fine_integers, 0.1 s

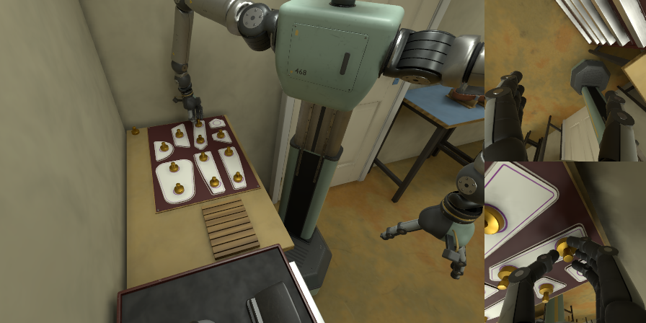R -31 -636 903, -13 12 -98, -94 -32 9, 25, tips 0 -19 145, 23 11 145, 0 24 147, -23 17 146. L 379 380 1116, -1 0 -100, 0 -100 0, 126, tips 0 76 145, 23 -74 147, 0 -74 147, -23 -74 147. Base. Camera 866 166 1676, -64 -37 -67, -51 86 2
-3068,-63577,90320,-25250,18196,2704,2507,0,-1895,14461,2303,1117,14511,0,2382,14657,-2303,1683,14600,37944,38011,111597,-31412,-11,136,12610,0,7574,14486,2303,-7408,14653,0,-7408,14653,-2303,-7408,14653,0,0,0

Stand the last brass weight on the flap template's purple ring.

-1574,-65228,92945,-25282,18404,2377,3287,0,-2439,14511,2303,2133,14686,0,2582,14657,-2303,2283,14600,37942,38045,111589,-31426,-8,149,12610,0,7575,14485,2303,-7410,14652,0,-7410,14652,-2303,-7410,14652,0,3,0
